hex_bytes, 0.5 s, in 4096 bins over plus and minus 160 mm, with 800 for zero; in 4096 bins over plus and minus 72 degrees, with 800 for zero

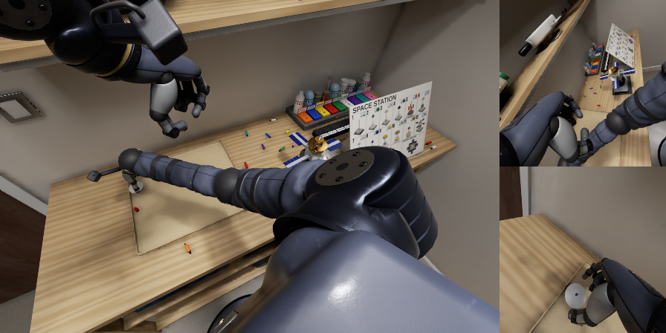R -437 642 436, -13 99 -11, -61 0 79, 42, tips 15 7 124, 15 86 125, 6 44 74, -10 40 66, -22 40 59. L -97 218 262, 0 100 1, -42 1 -91, 10, tips 18 -29 106, 18 -65 108, 7 -43 74, -10 -40 66, -21 -40 59. Base. Head -51 51. Camera 694, 0 78 63, 100 0 0

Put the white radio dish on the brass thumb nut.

7C97FB8FE800800800AD180085880080078B800800800800800800800800800800800800800800800800E46800800800800800800800800800800800800800800800800800800800800
